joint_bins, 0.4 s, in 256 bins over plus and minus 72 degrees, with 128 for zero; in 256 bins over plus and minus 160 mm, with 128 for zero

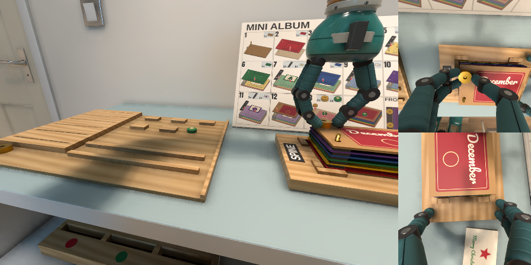R joints 91 58 -69 82 107 -75 25, 554 -149 896, -7 37 -93, 97 25 3, 114, tips 0 -66 146, 12 65 147, -12 65 146. L joints 106 34 -73 76 91 -90 169, 540 11 934, 1 -1 -100, 25 -97 1, 18, tips 0 21 145, 12 -16 146, -12 -13 147. Torso joints 440. Base. Head 30 21. Camera 184 47 1018, 81 47 -36, 50 -87 0

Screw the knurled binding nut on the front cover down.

128 128 128 128 128 128 128 227 128 128 127 128 128 128 128 128 128 127 127 130 128 127 127 56 4 128 128 128 128 129 128 128 128 128 129 128 128 128 128 128
